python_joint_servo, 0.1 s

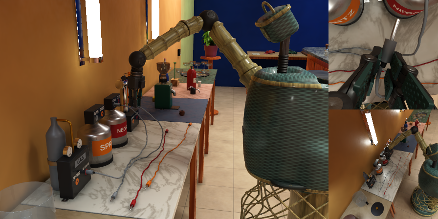R joints 145 24 35 102 -49 -62 73, 745 -155 284, 9 -6 -99, -47 -88 0, 16. Torso joints 595. Base. Camera 400 1463 722, 11 -95 -28, -99 -12 0
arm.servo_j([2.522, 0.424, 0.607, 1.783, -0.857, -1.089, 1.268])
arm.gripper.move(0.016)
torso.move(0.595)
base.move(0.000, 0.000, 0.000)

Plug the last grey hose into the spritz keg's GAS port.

arm.servo_j([2.462, 0.368, 0.671, 1.723, -0.852, -1.086, 1.197])
arm.gripper.move(0.000)
